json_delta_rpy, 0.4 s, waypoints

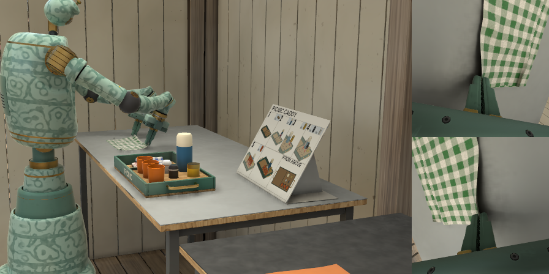R 463 -90 30, -38 12 -92, 92 4 -38, 2. L 465 149 29, -39 -13 -91, -92 6 39, 2. Base. Camera -322 -2605 556, 39 90 -19, 92 -39 0

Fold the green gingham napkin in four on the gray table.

{"right": {"position": {"x": 2.7, "y": 0.1, "z": -0.5}, "grip": 0.00}, "left": {"position": {"x": 2.7, "y": 0.1, "z": -1.5}, "grip": 0.00}}
